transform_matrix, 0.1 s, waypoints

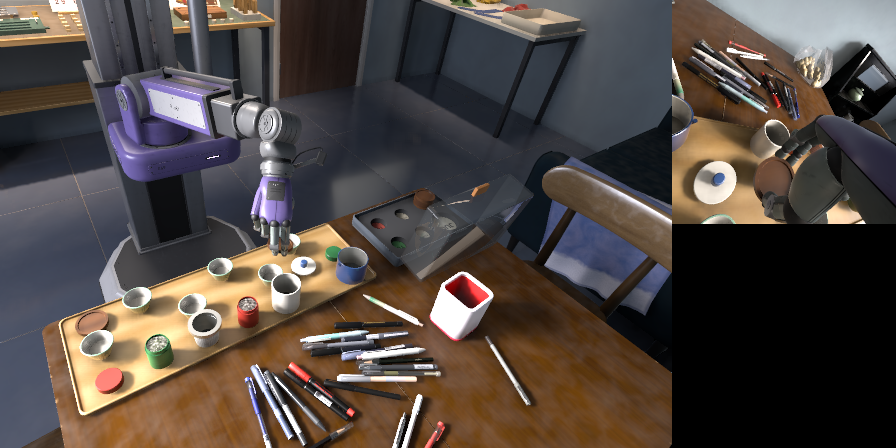R 663 75 98, 0 -1 -100, 85 -53 0, 40, tips 15 18 122, 24 73 123, 6 74 122, -8 28 64, -17 31 57. Base. Camera 1216 -217 682, -61 47 -64, 54 84 10
matrix: 0.527 0.850 0.001 0.663 0.850 -0.527 -0.007 0.075 -0.005 0.005 -1.000 0.098; gripper: 0.040; thumb: 0.015 0.018 0.122; index: 0.024 0.073 0.123; middle: 0.006 0.074 0.122; ring: -0.008 0.028 0.064; little: -0.017 0.031 0.057
base: 0.000 0.000 0.000

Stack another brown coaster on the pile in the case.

matrix: 0.502 0.865 0.000 0.657 0.865 -0.502 -0.001 0.163 0.000 0.000 -1.000 0.097; gripper: 0.025; thumb: 0.016 0.034 0.118; index: 0.023 0.066 0.122; middle: 0.007 0.068 0.121; ring: -0.008 0.029 0.064
base: -0.001 0.000 -0.001
